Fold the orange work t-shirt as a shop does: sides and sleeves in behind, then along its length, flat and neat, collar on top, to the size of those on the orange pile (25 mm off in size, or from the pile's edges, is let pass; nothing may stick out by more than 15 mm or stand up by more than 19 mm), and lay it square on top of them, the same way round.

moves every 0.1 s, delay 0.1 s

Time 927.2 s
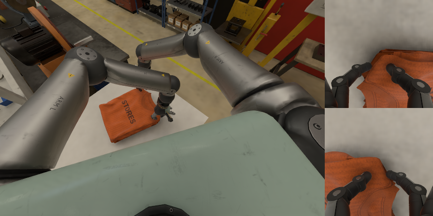C564 R468666371484598492588518544026t500477645i523603629m500521647r477603629e532555337 L495665315481598491413479456026t500523645i523398629m500479647r477397629e450554307

hold
hold
hold
hold
R500500498499500502500 L500501499499500501500
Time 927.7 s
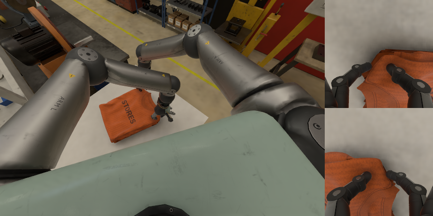C564 R468666371484598492588518544026t500477645i523603629m500521647r477603629e532555337 L495665315481598491413479456026t500523645i523398629m500479647r477397629e451554307

R500501499498500504500 L500501499498500503500
R501501499498500505500 L500502499498500504500
R501500499498500504500 L500502499498501504500
R500500499499500502500
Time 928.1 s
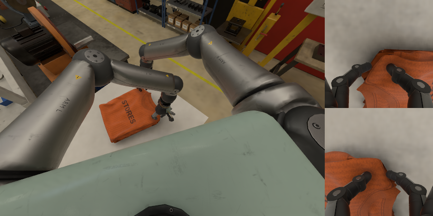C564 R468666371478597489587524544026t500477645i523603629m500521647r477603629e535556338 L495666315477596488414474456026t500523645i523398629m500479647r477397629e454555307

hold
R499499498
hold
Rt500501500m500498500 Lt500498500m500502500
